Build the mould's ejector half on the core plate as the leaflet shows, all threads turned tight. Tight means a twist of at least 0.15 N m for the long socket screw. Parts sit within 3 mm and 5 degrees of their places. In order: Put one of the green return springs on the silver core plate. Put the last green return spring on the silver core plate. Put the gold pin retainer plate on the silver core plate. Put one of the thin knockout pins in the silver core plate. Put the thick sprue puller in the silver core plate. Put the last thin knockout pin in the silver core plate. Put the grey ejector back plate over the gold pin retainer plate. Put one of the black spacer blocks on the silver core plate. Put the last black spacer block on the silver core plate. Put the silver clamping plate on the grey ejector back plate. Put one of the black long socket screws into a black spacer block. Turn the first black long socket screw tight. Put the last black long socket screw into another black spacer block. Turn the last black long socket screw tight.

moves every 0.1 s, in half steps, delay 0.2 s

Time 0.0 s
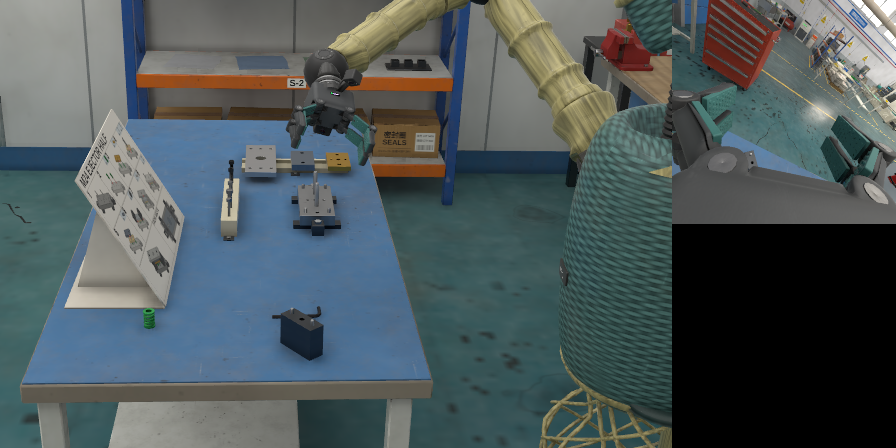C524 R504639637508530405406471483112e582589772

hold
B500500502
B500500506
B500500512
B500500518
B500500524
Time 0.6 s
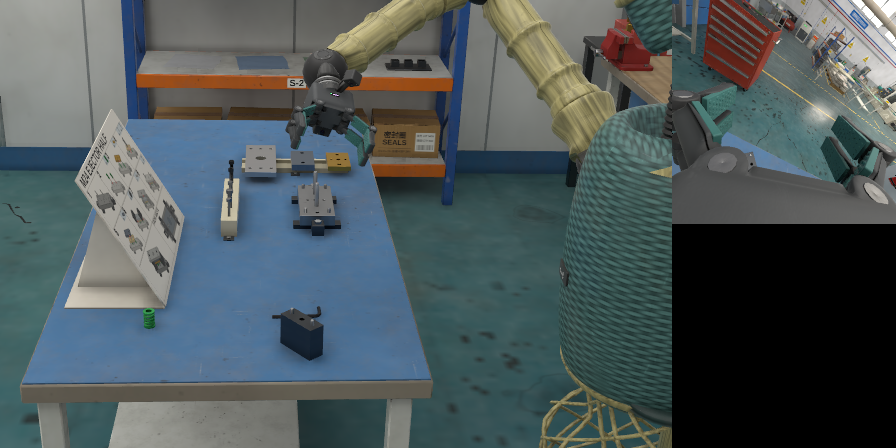C524 R504639635509530405406471482112e581589772

R501500497 B500500530
B500500536
R500500496 B500500542
B500500547
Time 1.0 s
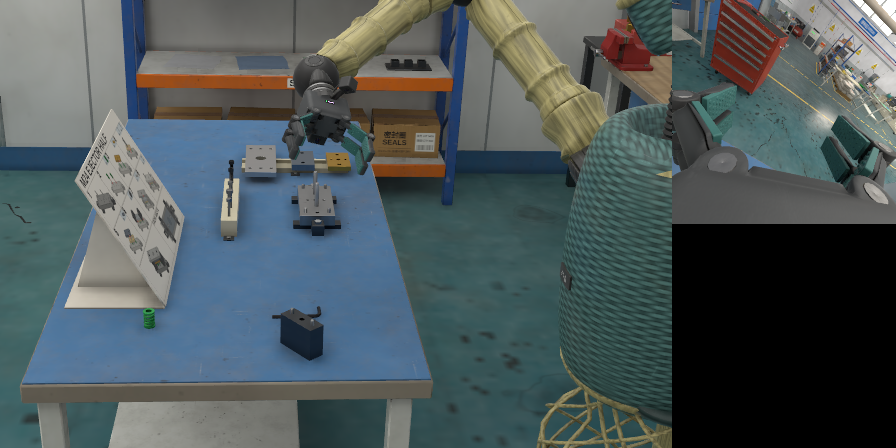C524 R504639622517530406408471475112e571589766

B500500551
B500500556
B500500561
R501500497 B500500565
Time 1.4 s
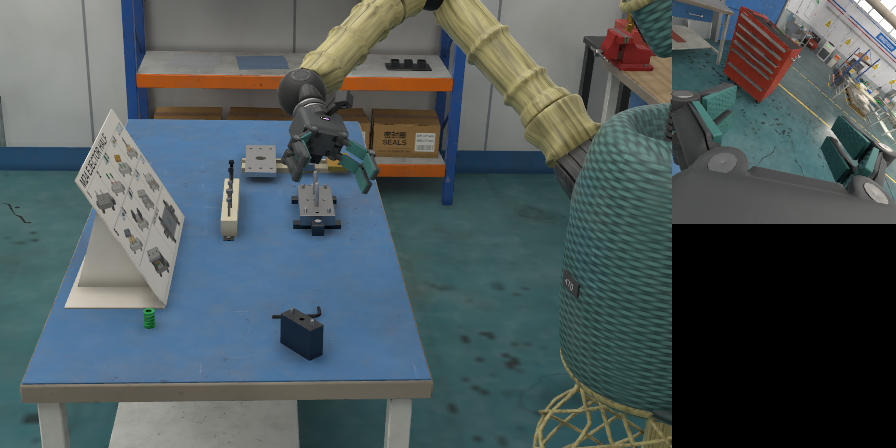C524 R507639599531530410413471461112e552589752

B500500568
B500500571
B500500575
B500500577
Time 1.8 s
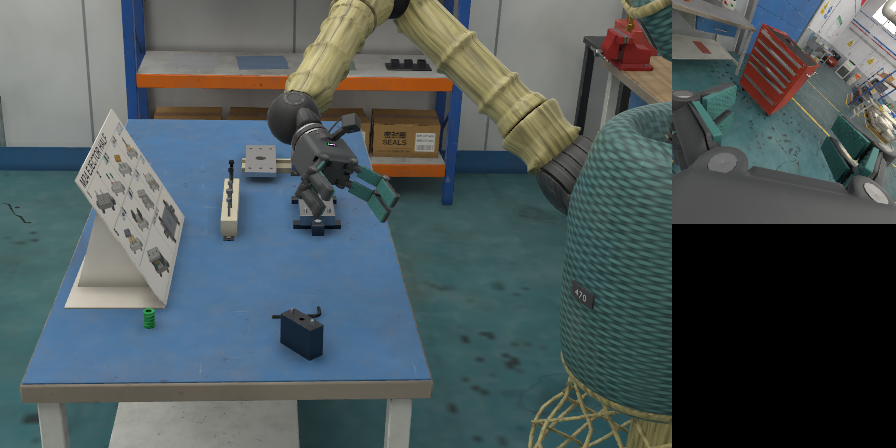C524 R516639569548530418422471444112e530589728

B500500580
B500500581
B500500583
B500500583
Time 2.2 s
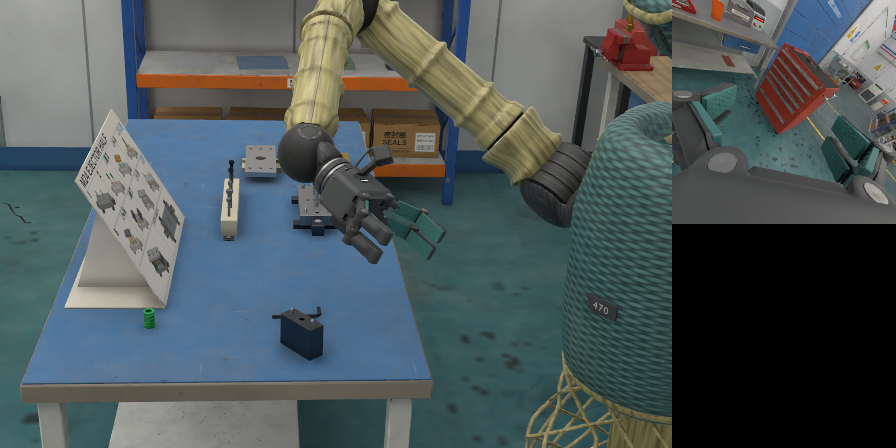C524 R531640540564530430436471429112e510589695

B500500584
B500500583
B500500583
B500500582
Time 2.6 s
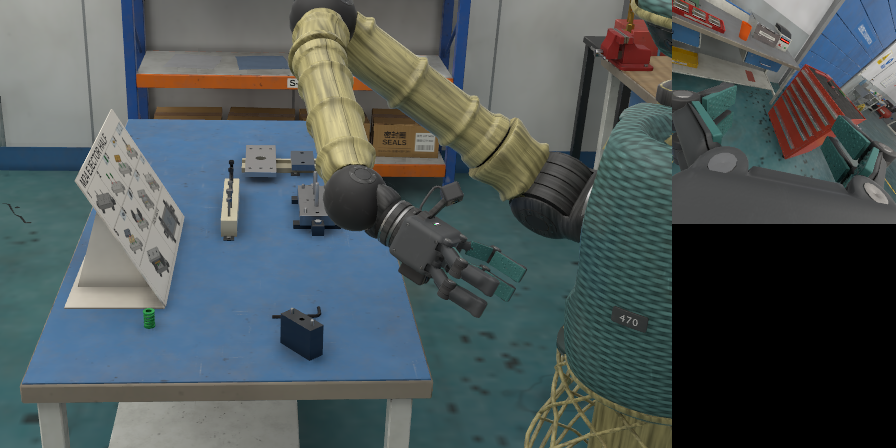C524 R561640507582530451459471413112e497589655

B500500580
B500500578
B500500577
B500500574
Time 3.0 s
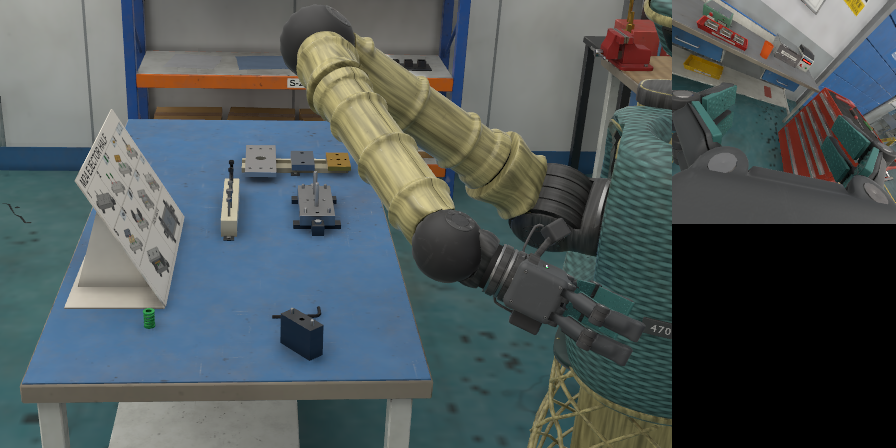C524 R595640487592530473482471406112e496589614

B500500570
B500500567
B500500564
B500500559
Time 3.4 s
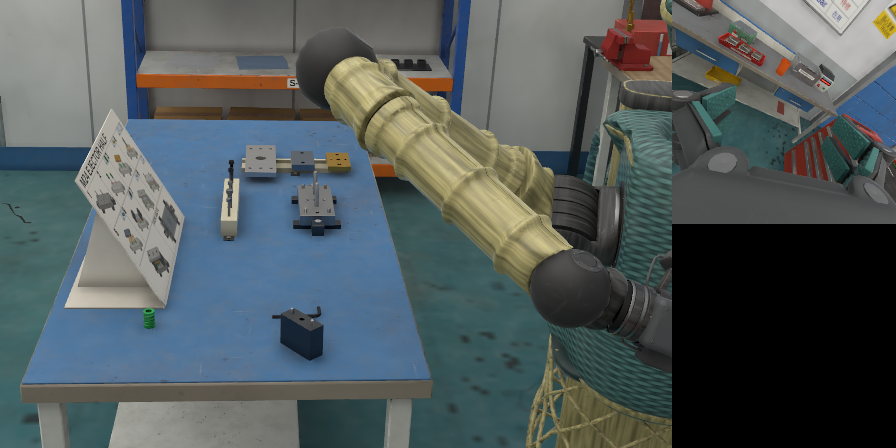C524 R624640477595530492501471404112e503589577

B500500555
B500500550
B500500545
B500500539
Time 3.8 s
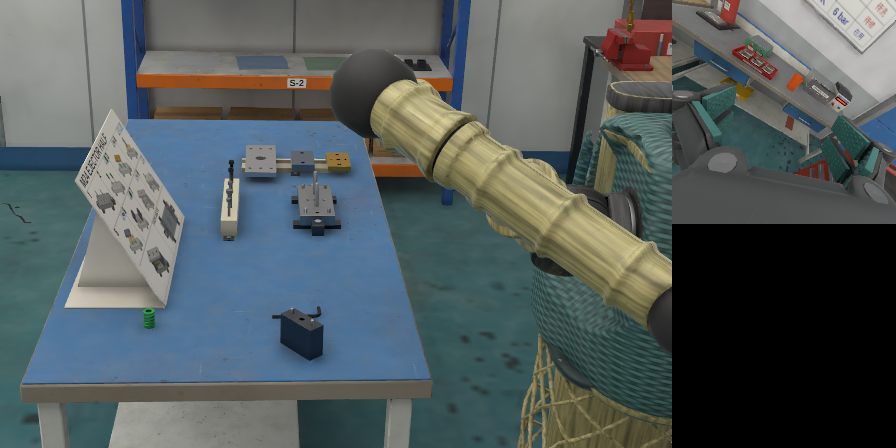C524 R655639474595530511520471406112e515589549

R498500501 B500500534
B500500528
B500500523
B500500516
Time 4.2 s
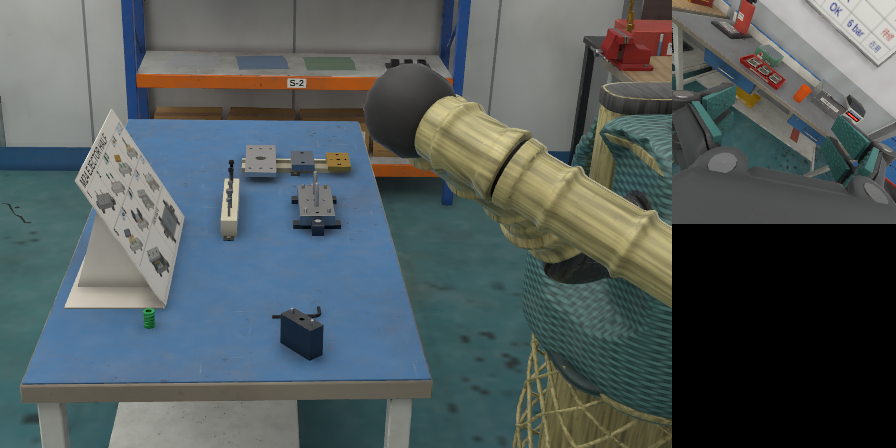C524 R673640474593530522531471409112e526589532

R498498501 B500500510
hold
B494500501
B482500500
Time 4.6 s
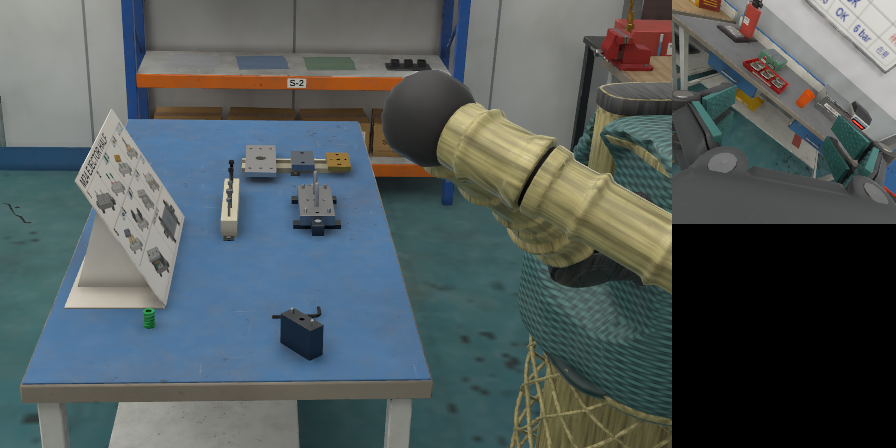C524 R680639475592530526535471411112e531589525

B469500499
B458500499
B449500500
B443500500
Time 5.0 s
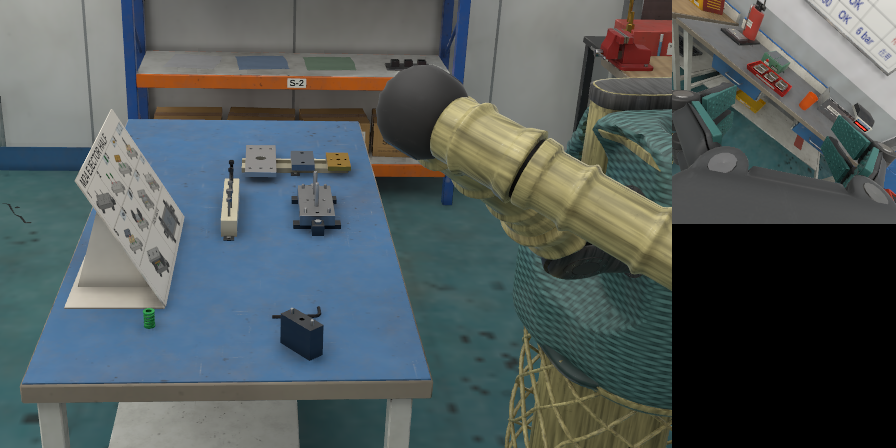C524 R678640482592530527535472411112e530589533

B440500500
B440500499
B444500499
B451500500
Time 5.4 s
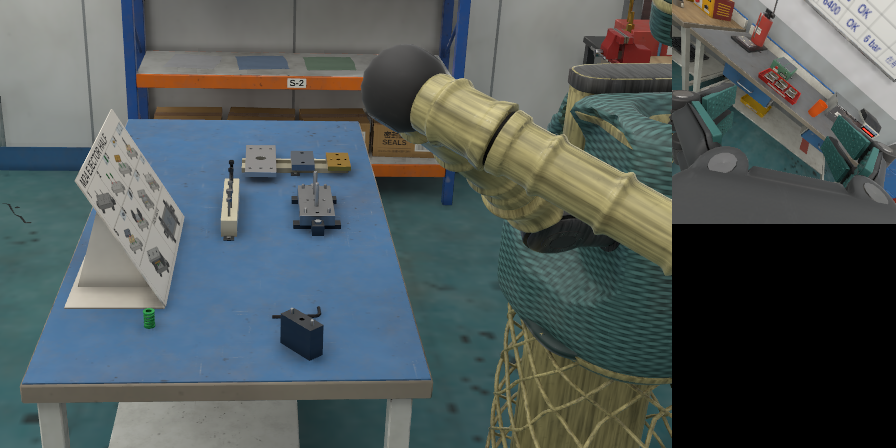C524 R673639510592530526535471411112e526589557

B461500500
B473500500
B486500500
B496500498
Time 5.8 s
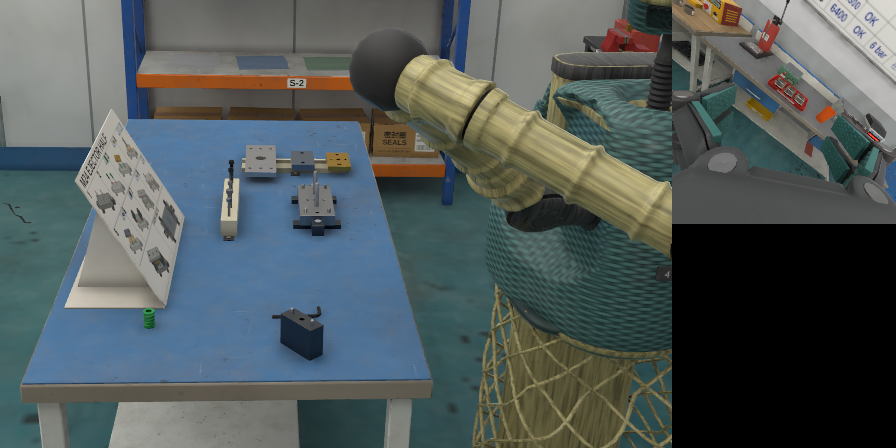C524 R670639530592530526535471411112e522589578

B500500493
B501500487
B501500482
B500500477
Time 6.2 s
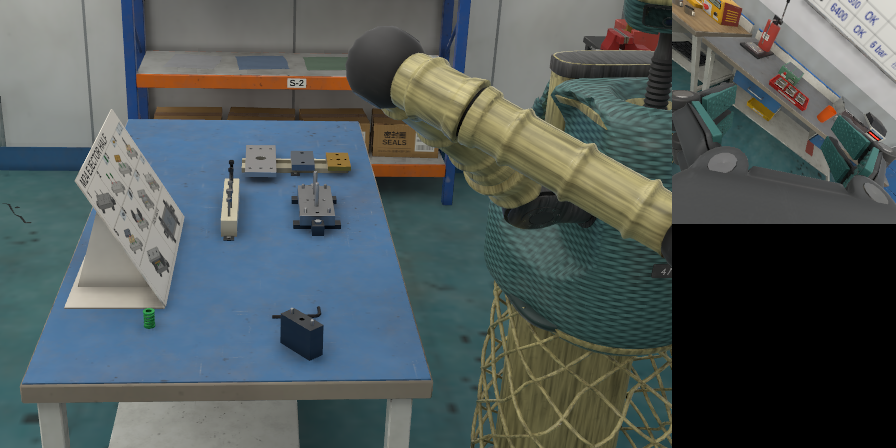C524 R668640531592530525534472410112e521589583

R500502500 B500500471
R498500501 B501500465
B501500460
B500500455
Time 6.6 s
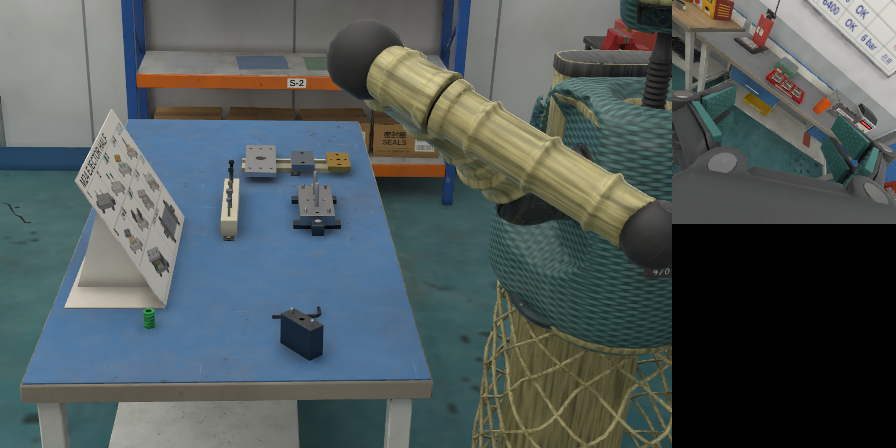C524 R655640530594530518526471408112e514589592

B500500450
R499498503 B500500446
B500500442
B500500438
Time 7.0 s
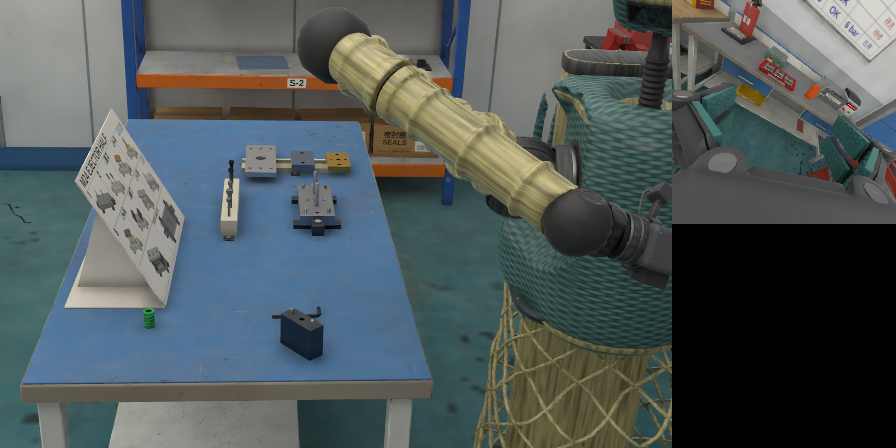C524 R633639530595530504513471405112e502589611

B500500434
B500500430
B500500427
B500500424
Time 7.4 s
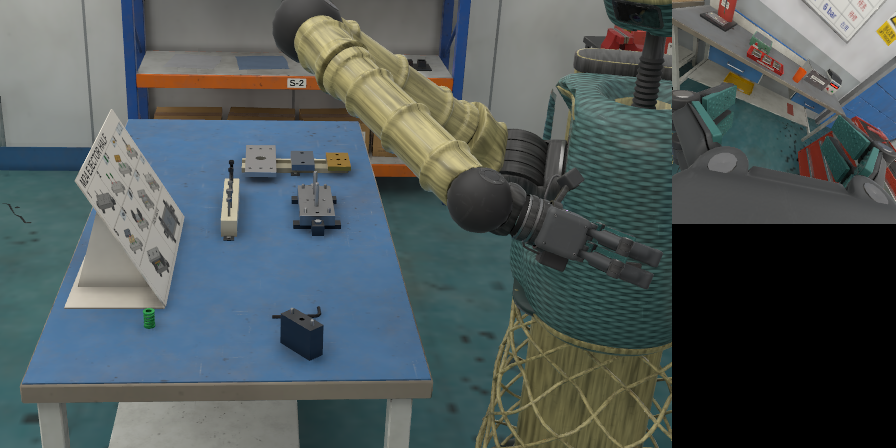C524 R607640535595530488497471404112e491589640

B500500422
R501500502 B500500420
B500500419
B500500417
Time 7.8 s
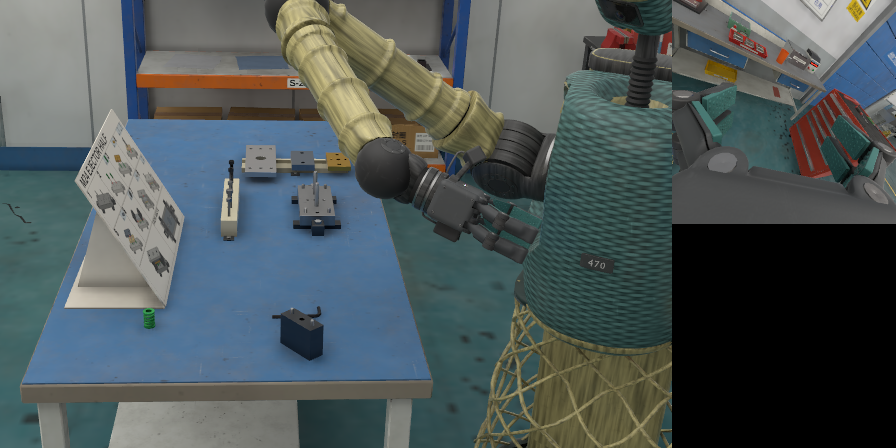C524 R569640551588530463472471409112e485589678

B500500416
R502498499 B500500416
B500500416
B500500416
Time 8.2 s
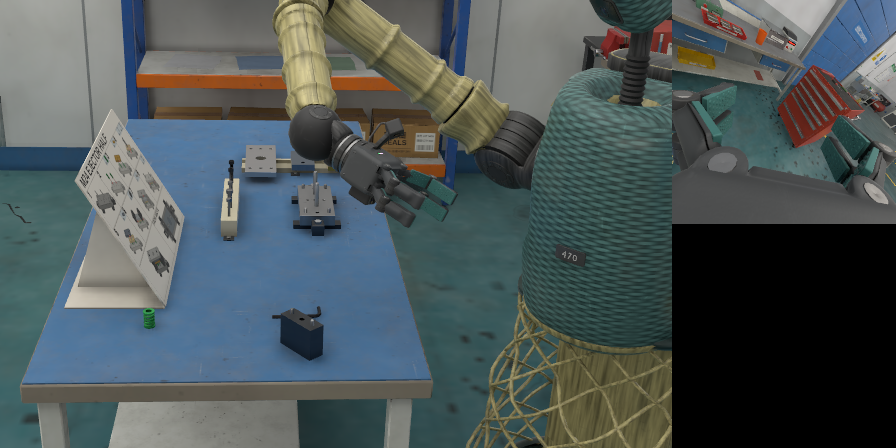C524 R538640576576530442449471419112e489590720

B500500417
B500500418
B500500420
B500500422
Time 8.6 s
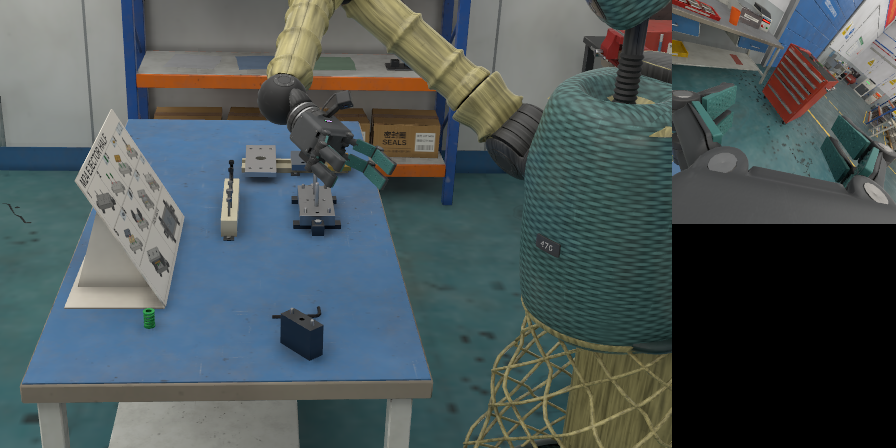C524 R514639608558530425430471435112e504589759

B500500424
B500500426
B500500430
B500500434
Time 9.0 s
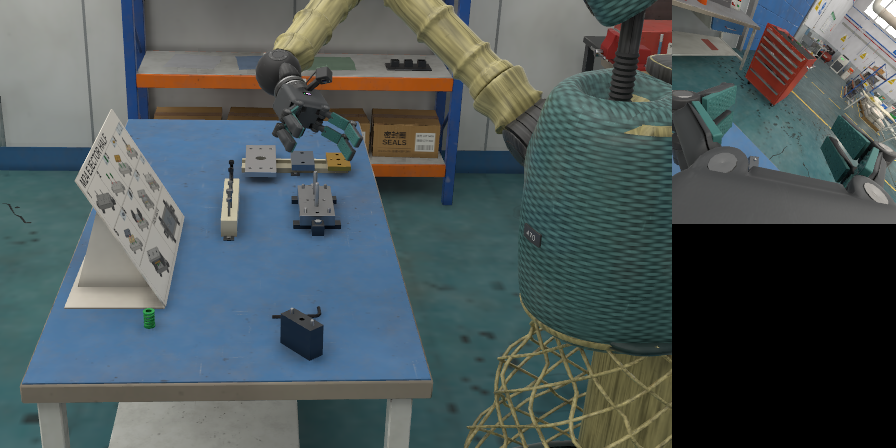C524 R500639642539530413416471453112e526589792

B500500437
B500500441
R501500497 B500500445
B500500449
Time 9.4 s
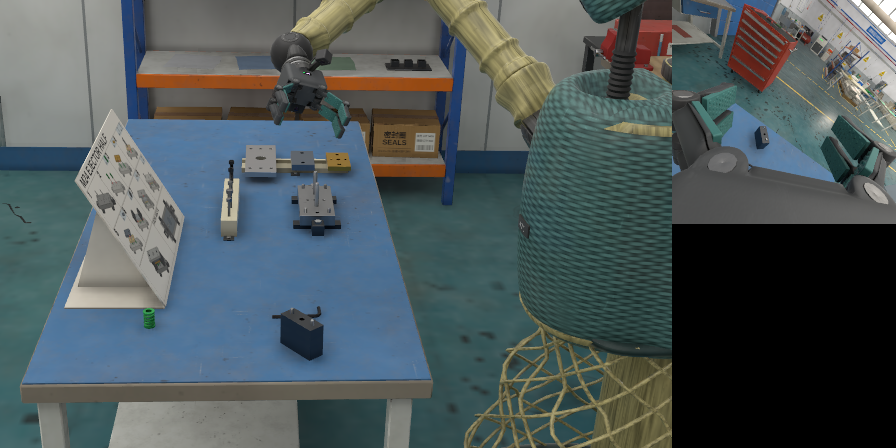C524 R495639673520530407409471471112e551589815

B500500454
R501500497 B500500459
B500500465
B500500470
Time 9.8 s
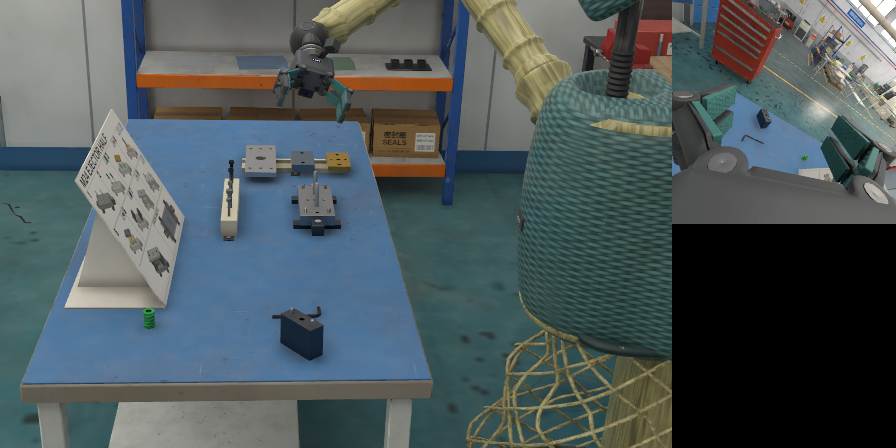C524 R495639696506530405405471485112e573589829

B500500475
R501500497 B500500481
B500500487
R500500496 B500500493
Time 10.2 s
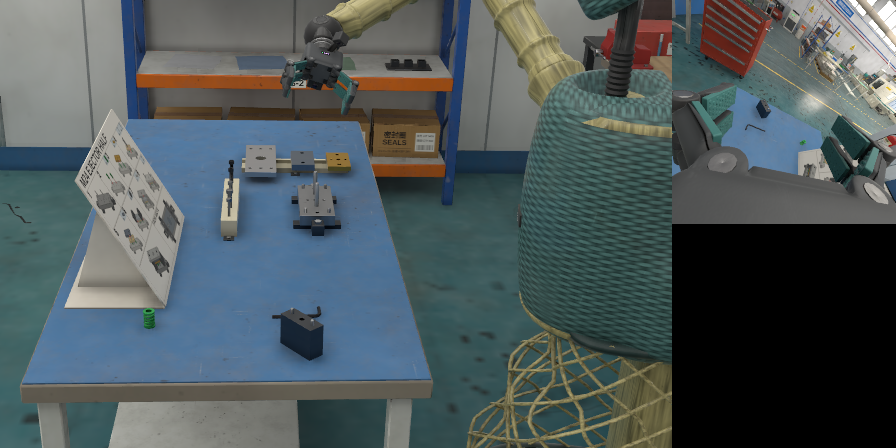C524 R496639710497530405404471494112e588589835

hold
hold
R481510514504510495495
R460520534509522487486
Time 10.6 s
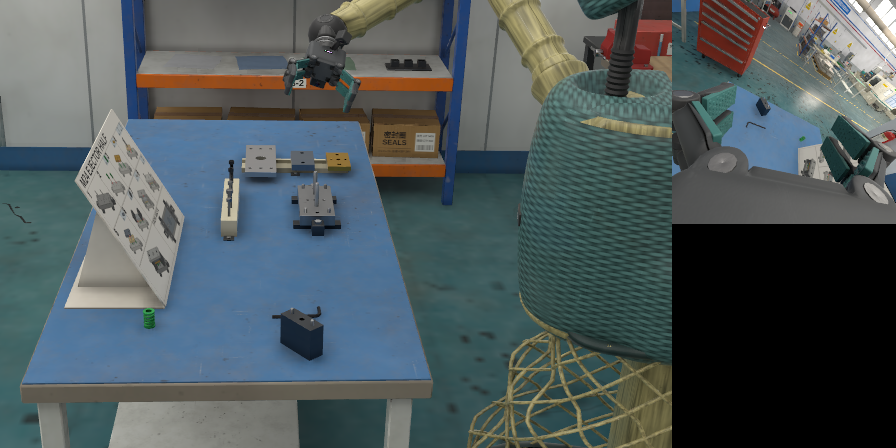C524 R497640712496530405404471495112e591589837

R444526550511532484500
R430532558514538481491
R423536562518542479500
R423536565518542479491
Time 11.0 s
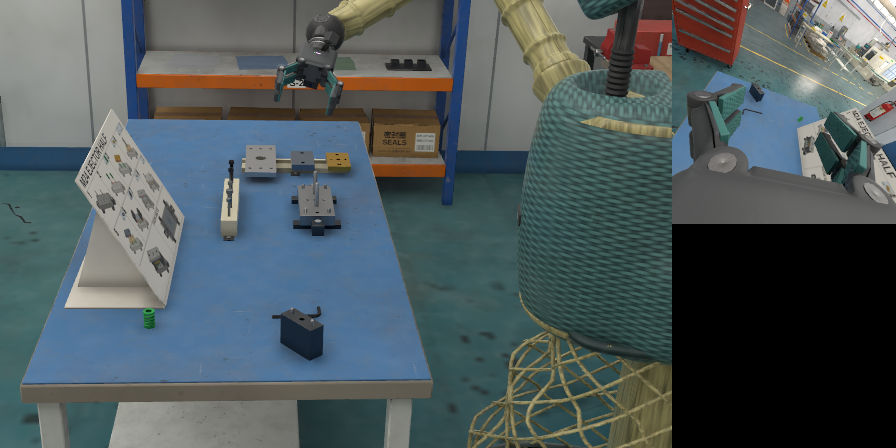C524 R487644720482537409403481511095e593586834

R425534564518542479500
R425536564518544479491
R425536564518544479500
R426536566518544479491
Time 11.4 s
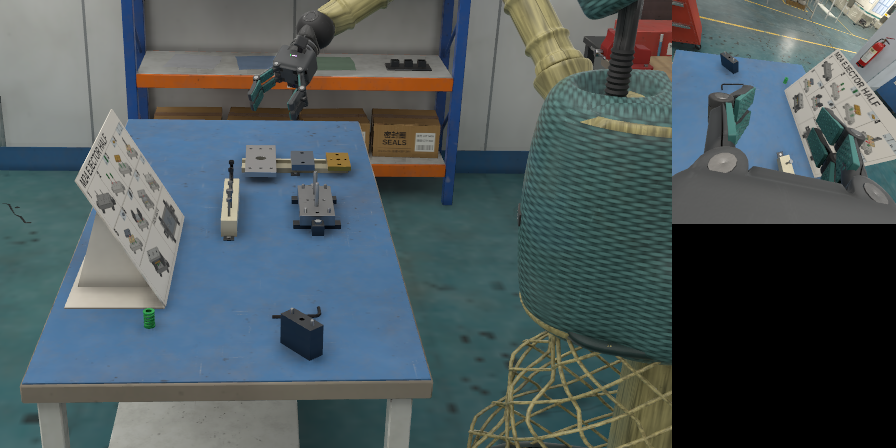C524 R470653735463552423408494540076e593574823

R424536567518544479500
R426536566518544479491
R425536564518544479500
R423536562518544479492e427482366
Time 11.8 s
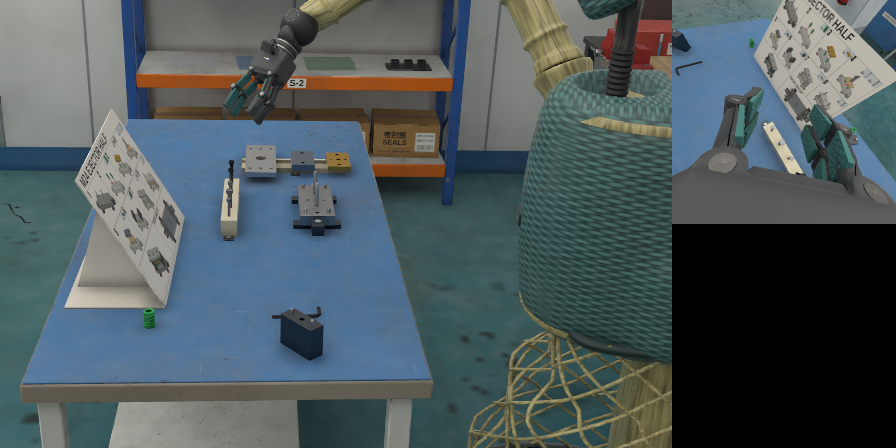C524 R456660748452566441423501563061e585563803

R425536561518542479500
R430532558516540480496
R447524543514532484500
R463518528511522491500
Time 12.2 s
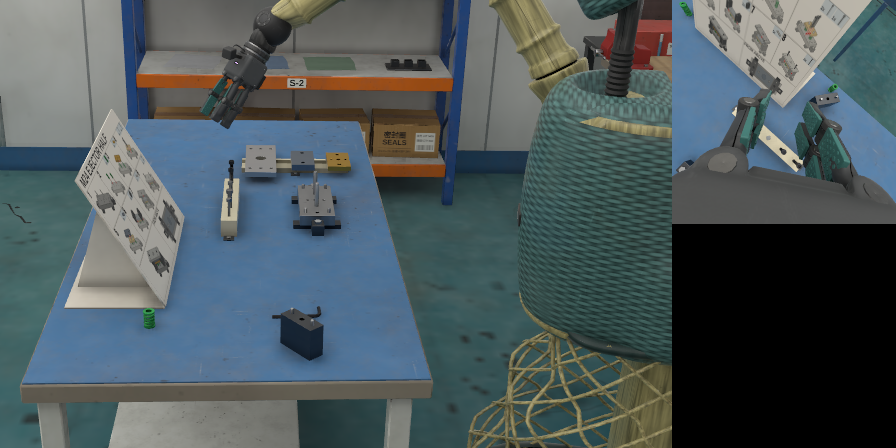C524 R439669762450579466447503585044e570559776

R482508516507512496500
hold
R500498500
hold
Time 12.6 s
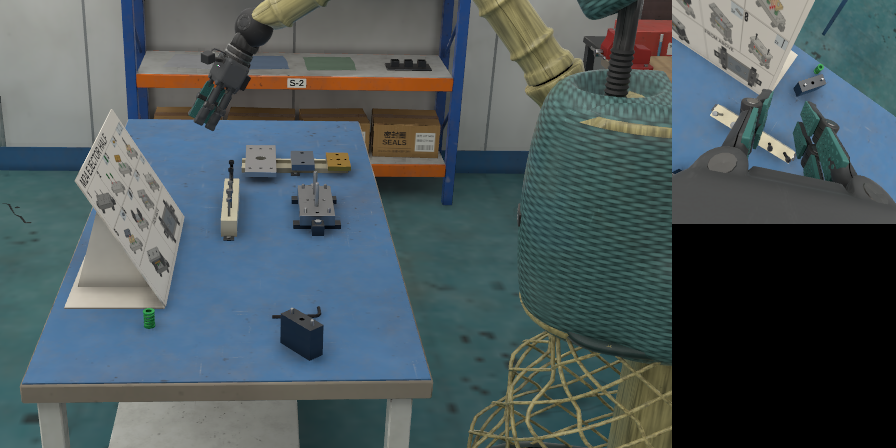C524 R430673769453586480462500593039e559563759

R499500498
hold
R498496501
R491480501
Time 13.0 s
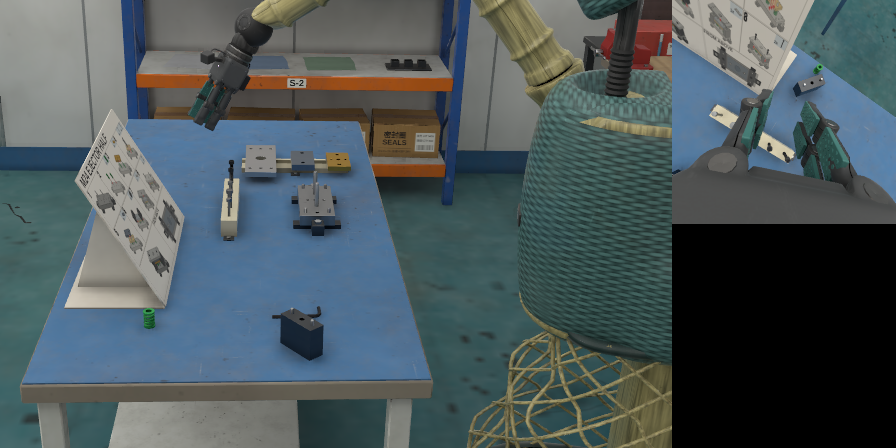C524 R430673769452586481462500593039e559563758

R477470501
R451496500
R426532502501502497500
R413556505
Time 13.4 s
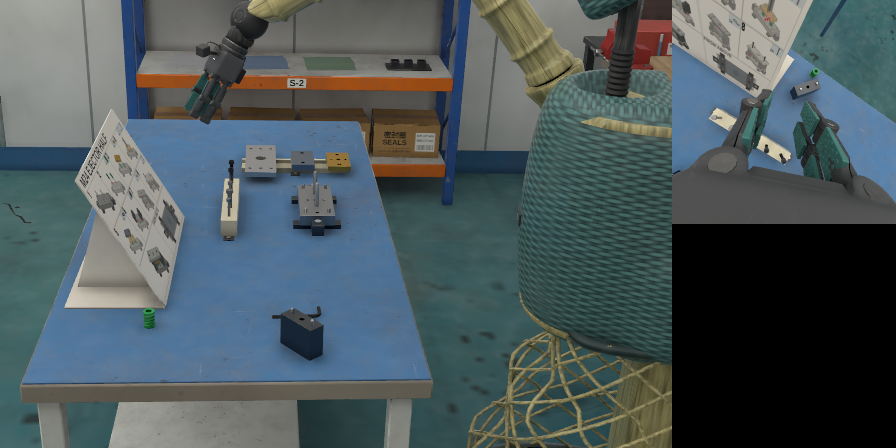C524 R428669770452586481462500593039e559563757

R414558502
R418552502
R418552502
R416558501500502500500
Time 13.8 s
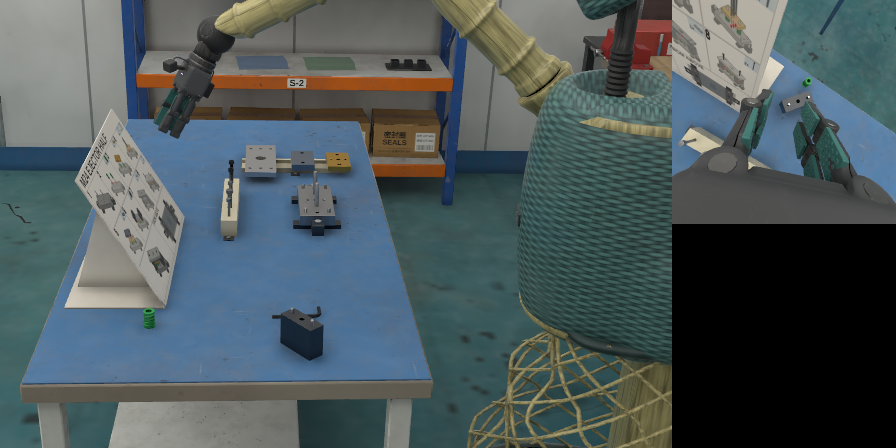C524 R408680771454587481463500593039e543578755

R416558501502502499500
R416556501
R417554500
R421552502
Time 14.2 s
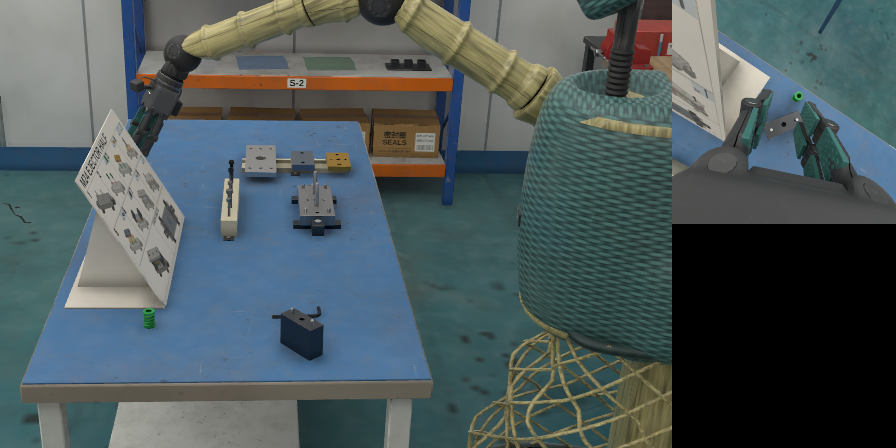C524 R389692771455588482464500593039e528599755

R428550503500500500500
R449546501
R472544501
R489524502
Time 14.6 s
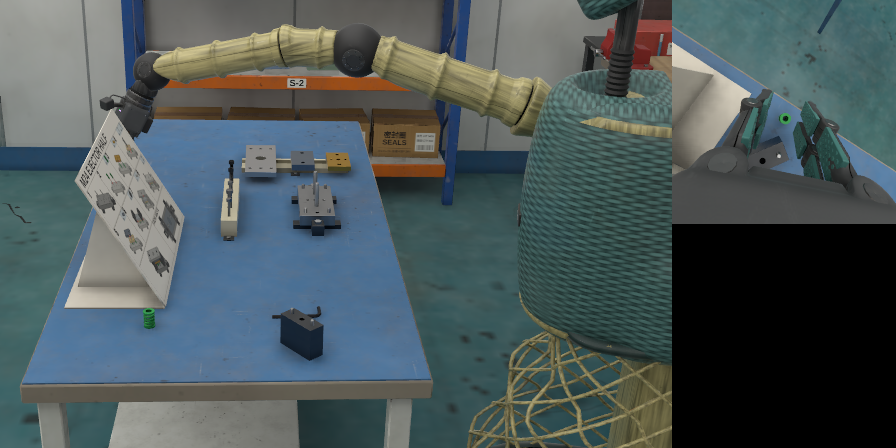C524 R373703772456588482464501593039e515628757

R497506499
hold
hold
hold
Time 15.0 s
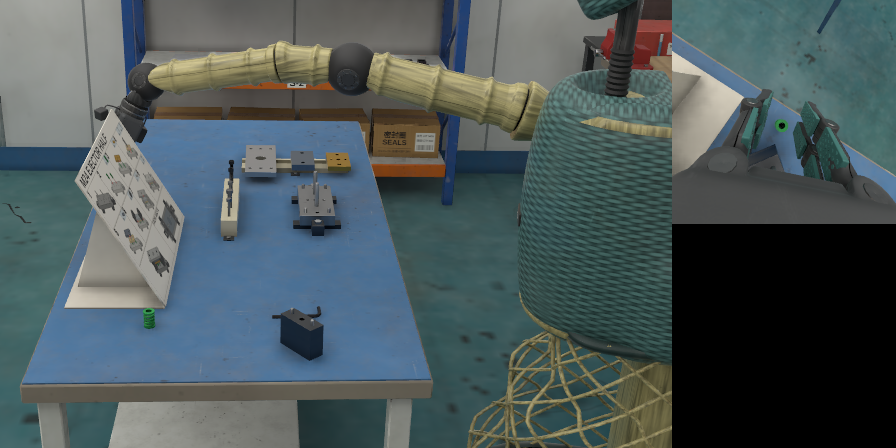C524 R371708772456588482464500593039e513639758

hold
R501500502
hold
R501500502500502500500
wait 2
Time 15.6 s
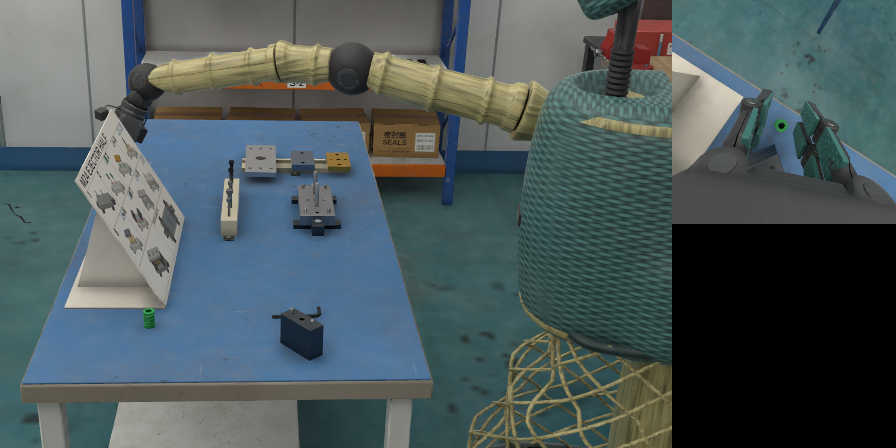C524 R371708772455588482464500593039e513638758

R500514500
R500532507
R499544510
R499544506
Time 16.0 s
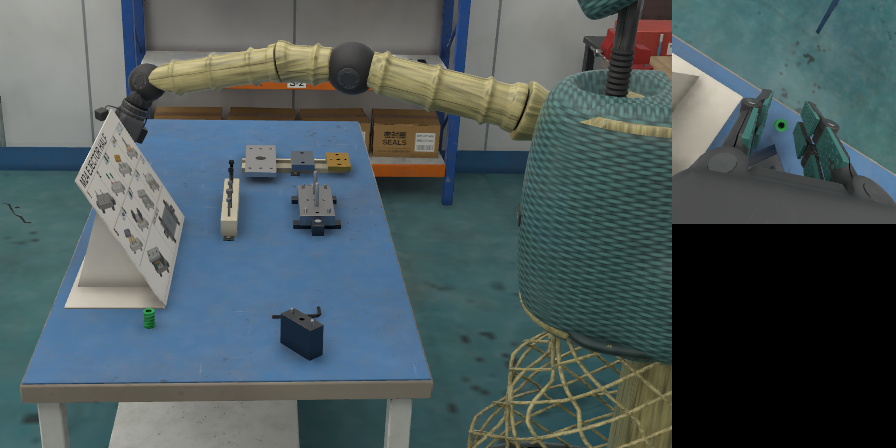C524 R371709772455588483465500594039e513639758

R498536501
R500526500
R503516501
hold
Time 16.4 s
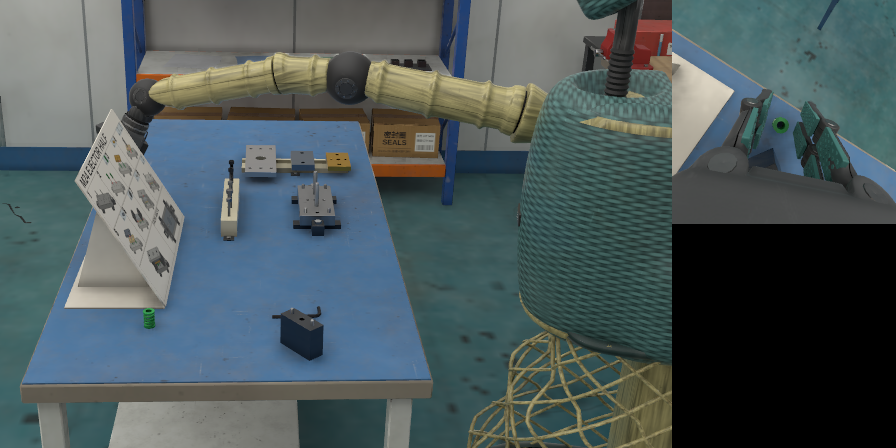C524 R370718774455588483465500594039e512645759

hold
hold
hold
hold
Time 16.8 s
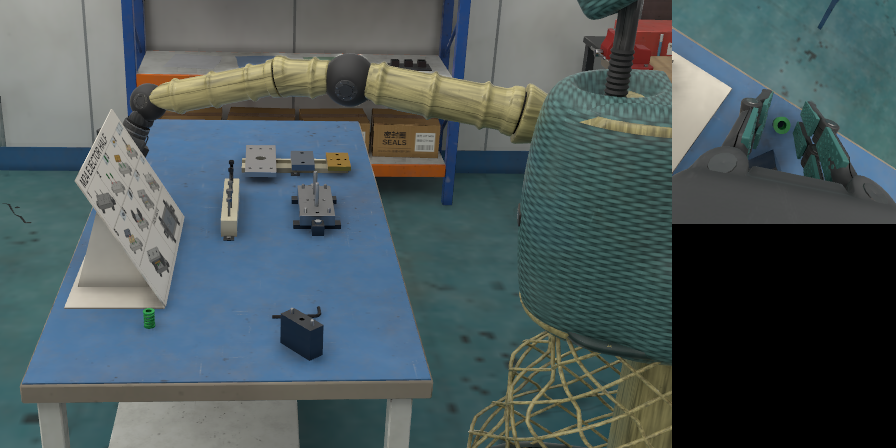C524 R371720774455588483465500594039e512645759

R500498500
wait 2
R500506500
R500514500
R500516500
R500514500
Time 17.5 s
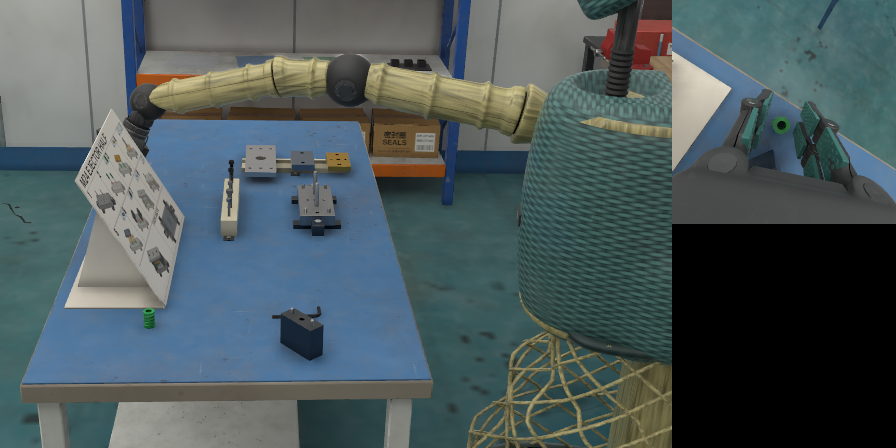C524 R371721774455588483465500594039e512646759

hold
hold
R500500500500498500460
hold
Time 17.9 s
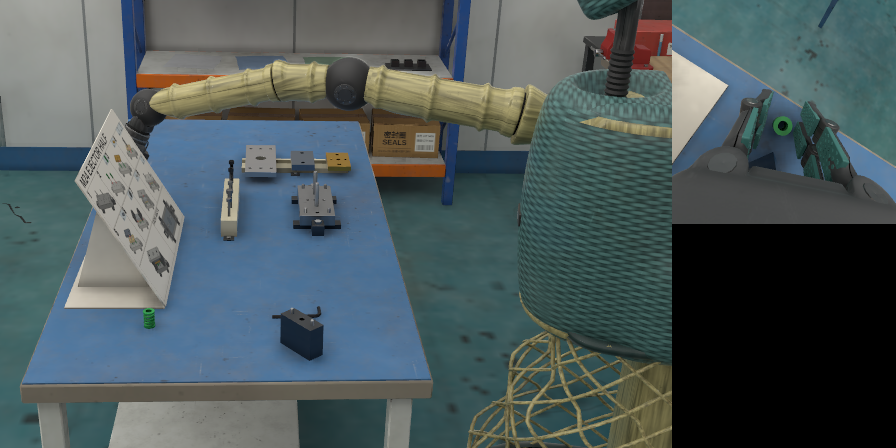C524 R371724774455588483465500594039e512647760

R500500500
hold
hold
hold
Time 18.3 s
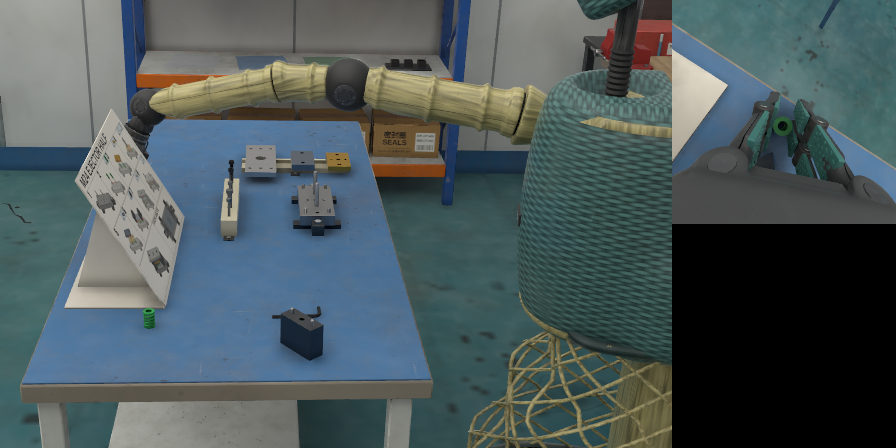C524 R370724774455588482464500593020e512648760

R502474499
R502446499
R511418498500490500500
R524410497502476499500
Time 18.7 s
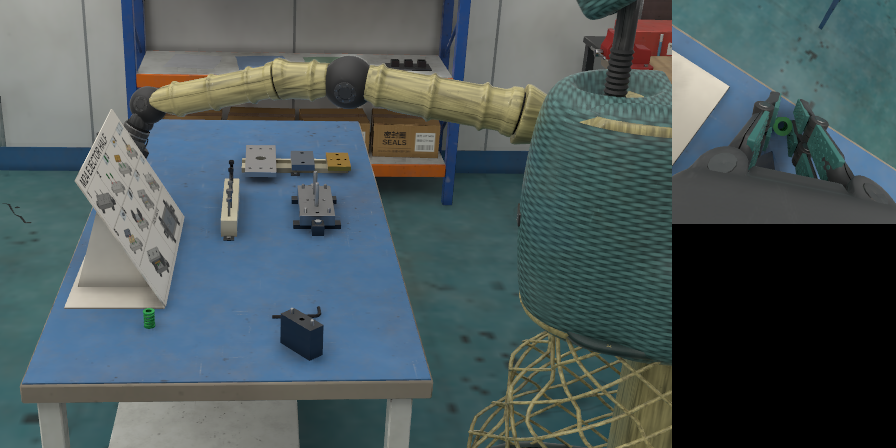C524 R370721774455588482464500593020e512646760

R539428499502460499500
R551452499500448500500
R554476496499442498500
R554488496498440497500
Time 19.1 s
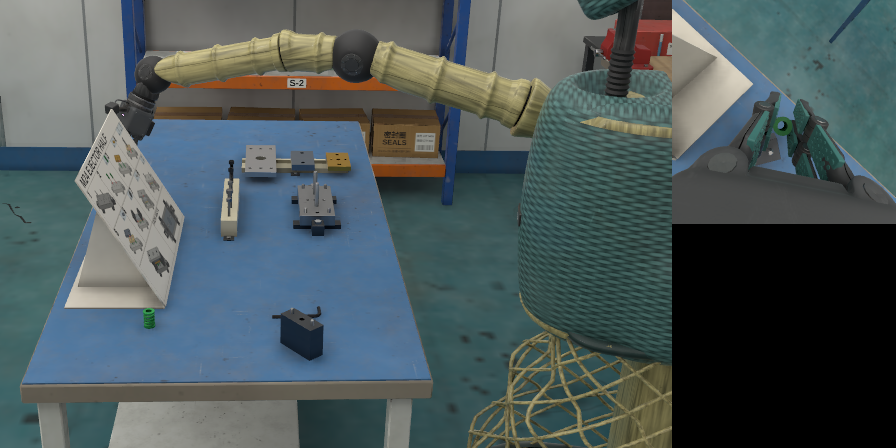C524 R377704774460588474444499583020e515632762

R556494495499440498500
R557494497499440498500
R558494499499440498500
R557496500501440497500
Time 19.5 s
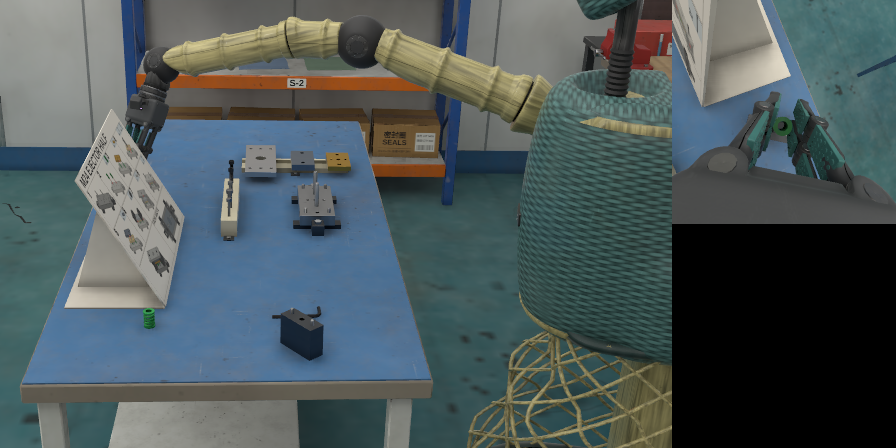C524 R387702773473588460417499555020e518626770

R557496497501440497500
R557496497501440497500
R557494497499440498500
R556496495499440498500
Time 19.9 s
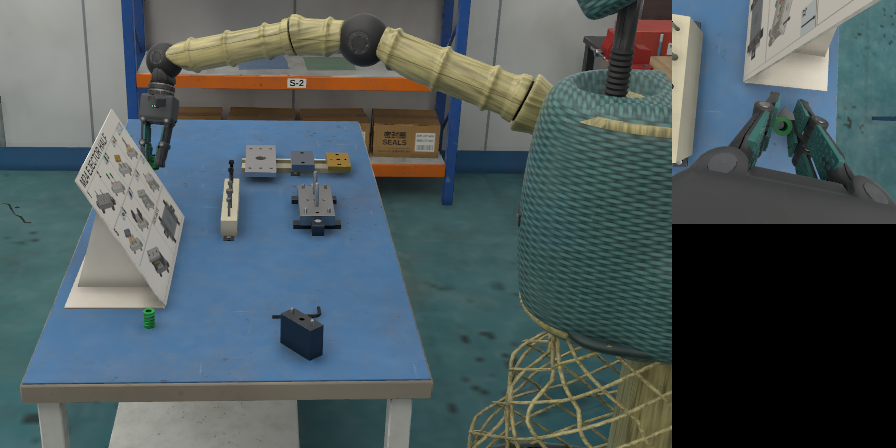C524 R401700773496588453400499508020e519626774

R557496497501440497500
R556494495501440497500
R556494495501440497500
R557496497502440499500
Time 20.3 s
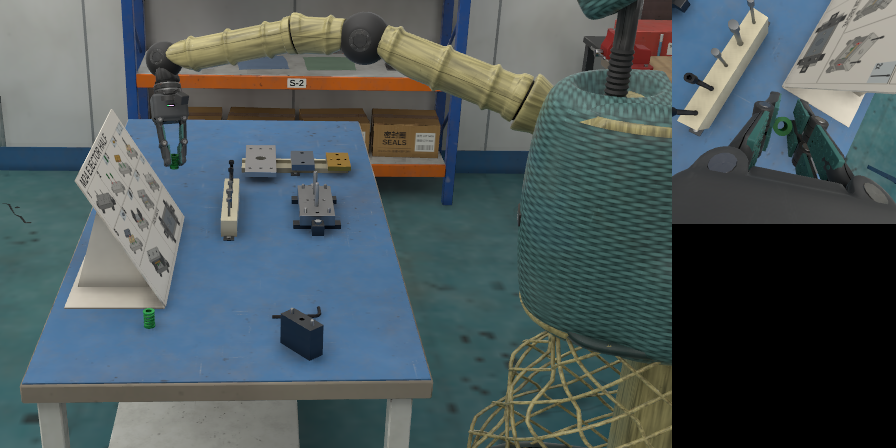C524 R412699772514588454405499469020e520625774

R556496498502440499500
R556494498501442497500
R556496498501442497500
R556494498502440499500
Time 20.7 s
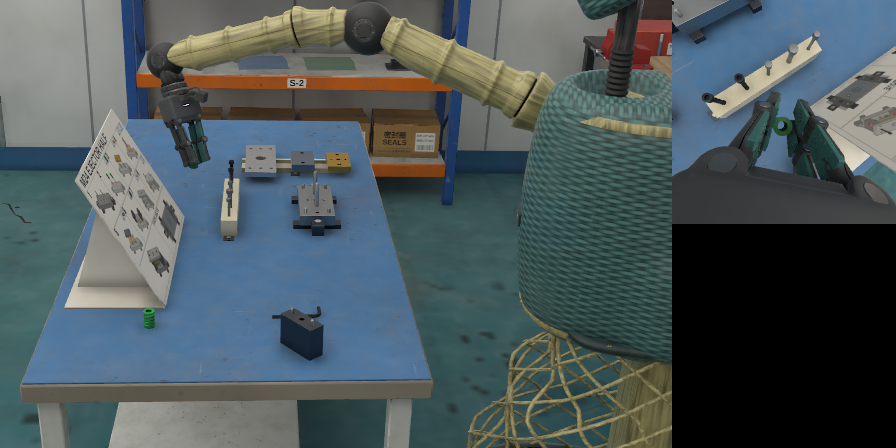C524 R426698772534588467432500427020e521619772

R556494498502440499500
R554494499502440499500
R554494499502440499500
R554494499502440499500
